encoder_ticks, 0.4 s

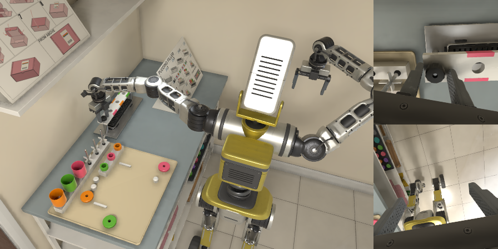R joints 144 40 -112 102 -48 97 -123, 365 -171 415, 0 0 -100, 0 -100 0, 110. L joints 83 57 101 48 -91 -84 -28, 139 764 124, 0 0 -100, 97 -22 0, 42. Torso joints 430. Base. Camera -845 -34 1250, 68 23 -70, 34 -94 2
3687,2503,774,3208,1500,3156,644,110,2994,2697,3191,2590,1017,1091,1731,42,430,0,0,2048

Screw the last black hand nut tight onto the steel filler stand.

3689,2502,775,3203,1502,3160,642,110,3004,2698,3188,2590,1011,1089,2317,42,427,0,0,2048
